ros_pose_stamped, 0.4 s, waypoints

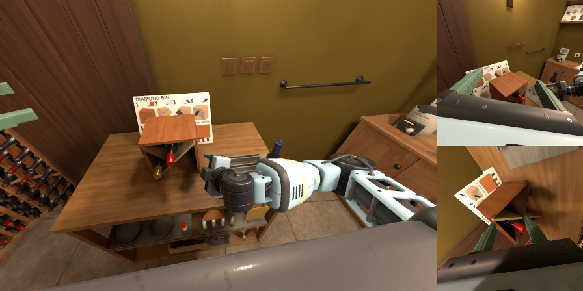R 445 -17 211, 81 31 -49, -57 27 -77, 60. L 437 343 484, 73 -68 -11, -69 -71 -18, 110. Base. Camera 112 -13 616, 72 -11 -68, -15 -99 0
right_pose: {position: {x: 0.4451, y: -0.0174, z: 0.2107}, orientation: {x: -0.576, y: 0.643, z: -0.179, w: 0.472}}
right_gripper: {position: 0.0596}
left_pose: {position: {x: 0.4371, y: 0.3431, z: 0.4841}, orientation: {x: 0.666, y: -0.335, z: 0.640, w: 0.187}}
left_gripper: {position: 0.1100}
base: {forward: 0.0000, left: 0.0000, turn_left: 0.000}

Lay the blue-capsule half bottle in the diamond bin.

right_pose: {position: {x: 0.4672, y: -0.1286, z: 0.2545}, orientation: {x: -0.442, y: 0.783, z: -0.087, w: 0.430}}
left_pose: {position: {x: 0.4370, y: 0.3430, z: 0.4842}, orientation: {x: 0.666, y: -0.335, z: 0.640, w: 0.187}}
base: {forward: -0.0001, left: 0.0001, turn_left: 0.000}
